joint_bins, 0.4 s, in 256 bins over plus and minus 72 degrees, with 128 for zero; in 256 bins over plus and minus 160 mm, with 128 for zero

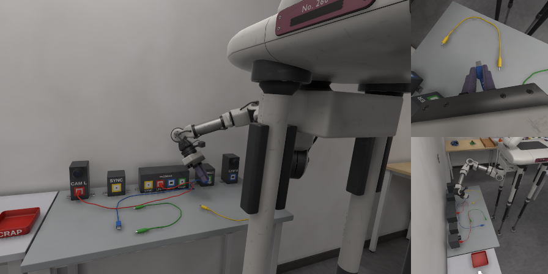R joints 29 107 -109 99 -62 105 20, 637 57 107, -45 -43 -78, -69 72 1, 15. Torso joints 651. Base. Camera -228 430 468, 91 -38 -18, -38 -92 6

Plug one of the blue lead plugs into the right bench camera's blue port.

135 133 127 147 97 124 85 0 128 128 128 128
